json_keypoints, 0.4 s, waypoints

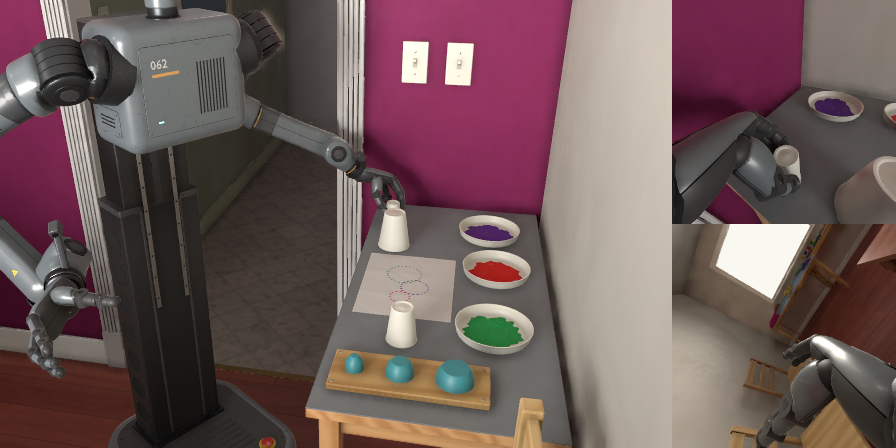R 419 -408 251, 98 17 5, 18 -95 -25, 96, tips 17 -13 122, 29 106 123, 6 107 125, -18 107 121. L 179 573 54, 54 -6 -84, -11 -99 0, 34, tips 17 -21 123, 26 -71 125, 6 -72 125, -13 -40 64. Base. Camera 1260 -703 813, -64 63 -44, 70 71 0
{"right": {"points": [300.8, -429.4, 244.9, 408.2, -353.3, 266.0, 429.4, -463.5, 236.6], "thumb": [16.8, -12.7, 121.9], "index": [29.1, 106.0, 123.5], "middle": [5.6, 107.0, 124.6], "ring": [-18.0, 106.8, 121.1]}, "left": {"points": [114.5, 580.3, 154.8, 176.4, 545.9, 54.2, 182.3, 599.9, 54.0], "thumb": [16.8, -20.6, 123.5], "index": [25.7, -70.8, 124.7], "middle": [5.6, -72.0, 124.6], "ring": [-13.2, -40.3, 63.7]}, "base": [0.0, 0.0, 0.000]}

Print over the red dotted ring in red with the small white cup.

{"right": {"points": [300.7, -429.6, 244.8, 408.1, -353.6, 266.0, 429.3, -463.7, 236.5]}, "left": {"points": [157.3, 581.8, 197.8, 218.3, 551.2, 97.1, 224.8, 590.0, 97.0], "thumb": [17.0, -26.9, 122.7], "index": [25.7, -68.1, 123.7], "middle": [5.6, -68.3, 123.7], "ring": [-13.2, -41.3, 59.7]}}
